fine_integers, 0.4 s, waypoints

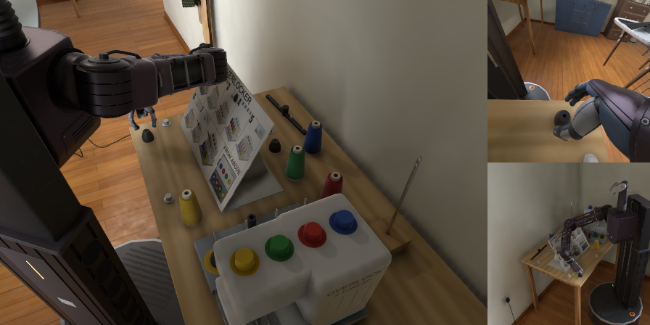R 364 19 59, -38 -26 -89, -26 95 -17, 47, tips 12 9 104, 20 69 105, 5 69 105, -8 34 56, -18 33 50. Base. Camera -359 -572 769, 66 23 -72, 30 -95 -2
36379,1851,5889,3014,-26892,3155,4723,1230,933,10431,1978,6892,10499,504,6939,10549,-803,3421,5566,-1750,3316,4973,0,0,0

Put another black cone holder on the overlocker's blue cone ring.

36583,2120,2490,3038,-26931,3072,5135,1230,733,10431,1978,7192,10499,504,7140,10549,-804,3421,5567,-1732,3317,4985,-5,4,-5
